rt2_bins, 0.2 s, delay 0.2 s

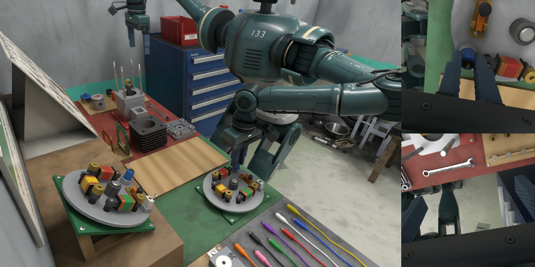R 356 -322 259, 0 0 -100, 0 -100 0, 110. L 338 240 54, 0 0 -100, 100 0 0, 17. Base. Camera 805 614 525, -54 -64 -54, -78 62 5

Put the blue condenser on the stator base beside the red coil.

0 128 128 128 128 128 128 0 128 128 128 128 128 130 152 128 128 128
